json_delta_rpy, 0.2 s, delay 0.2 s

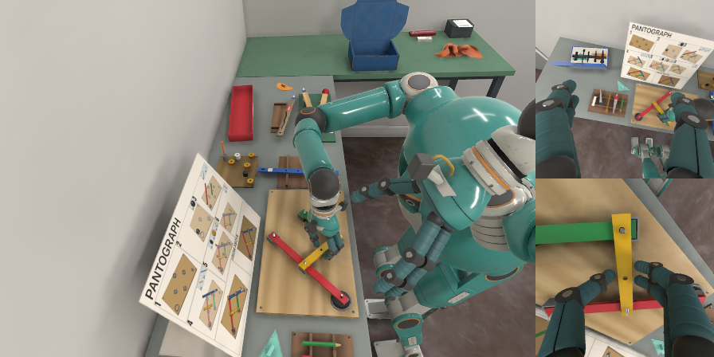R 392 114 41, -3 3 -100, -64 77 4, 26, tips 0 -22 145, 12 21 147, -12 21 146. L 378 376 435, 68 -2 -74, 3 -100 6, 126, tips 0 75 145, 12 -74 147, -12 -74 147. Base. Camera 505 652 809, 3 -73 -68, -100 2 -6

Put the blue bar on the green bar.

{"right": {"position": {"x": -0.9, "y": -10.1, "z": 26.8}, "rotation": {"roll": 0.0, "pitch": 0.0, "yaw": -1.3}, "grip": 0.21}}
